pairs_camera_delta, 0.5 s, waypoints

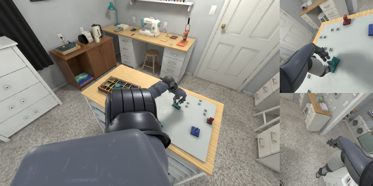R 459 250 104, 0 69 72, 98 -13 13, 96, tips 15 -12 123, 21 106 124, 4 106 125, -13 107 122, -28 104 102. L 271 65 793, 0 69 72, -98 15 -15, 20, tips 15 -29 124, 24 -64 125, 6 -64 125, -10 -41 66, -21 -39 59. Base. Head 79 46. Camera 1541, 0 -69 -72

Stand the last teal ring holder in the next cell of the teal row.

R: position x=+0 y=+0 z=+0 | L: position x=+0 y=+11 z=+12 rotation rx=+0.1 ry=-0.3 rz=-0.5 grip=-1 thumb thumb_x=+0 thumb_y=-2 thumb_z=+0 index index_x=+0 index_y=+2 index_z=+0 middle middle_x=+0 middle_y=+2 middle_z=+0 ring ring_x=+0 ring_y=+0 ring_z=-1 little little_x=+0 little_y=+0 little_z=+0 | base forward=+0 left=+0 turn_left=+0.0 | head pan=-0.1 tilt=+0.0
